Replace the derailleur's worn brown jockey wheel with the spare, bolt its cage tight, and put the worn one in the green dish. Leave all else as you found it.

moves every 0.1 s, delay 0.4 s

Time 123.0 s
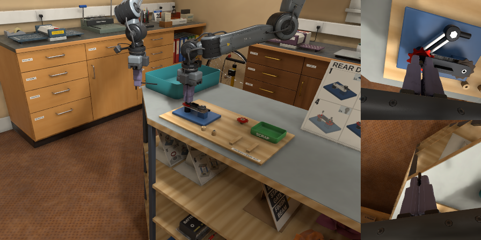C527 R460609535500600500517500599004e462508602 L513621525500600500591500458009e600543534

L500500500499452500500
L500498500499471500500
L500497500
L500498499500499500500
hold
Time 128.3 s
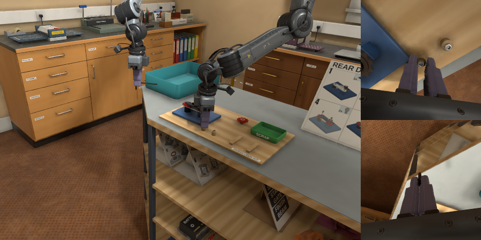C527 R460609535500600500517500599004e462508602 L528630491500600500500500400016e603538512

L486478549500534499500e488501511
L485487553500534500500e486500510
L488493544500528500500
L492496532500520499500
L496498516500511499500
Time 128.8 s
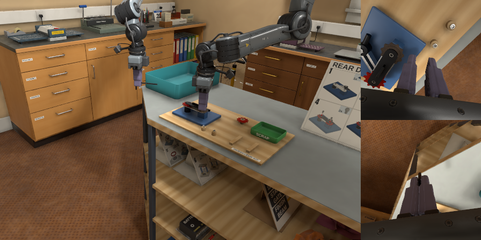C527 R460609535500600500517500599004e462508602 L525615501500600500467500406019e604540516

hold
L500501500501500500500
hold
hold
L500506500500500500497
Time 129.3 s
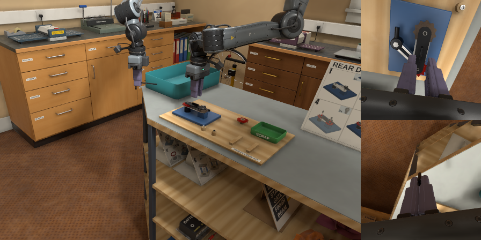C527 R460609535500600500517500599004e462508602 L521612519500600499434499425019e599540520

L500512500
L500515499
L500516500
L500514500
L500511500
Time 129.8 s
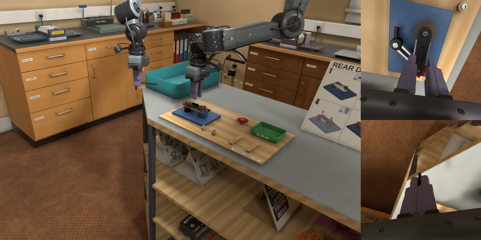C527 R460609535500600500517500599004e462508602 L521615519500600500434500425019e599539518

L499506500
hold
hold
L500500500500500500484
hold
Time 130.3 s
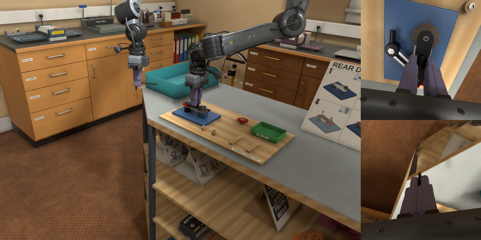C527 R460609535500600500517500599004e462508602 L521622518500600500434500425016e599538516

hold
hold
hold
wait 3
L500496500
L499493499
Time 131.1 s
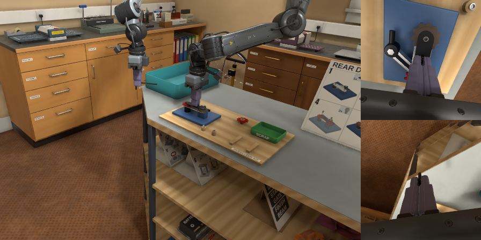C527 R460609535500600500517500599004e462508602 L521622518500600500434500425003e599538516

L494493493
L488494486
L486499482
L487506484
L492513491
L497517497
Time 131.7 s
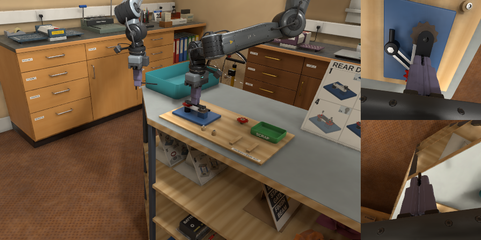C527 R460609535500600500517500599004e462508602 L519619516500600500434500425003e596537515

L500520500
L500520500
L500514500
L500508500500500501511
L500504500
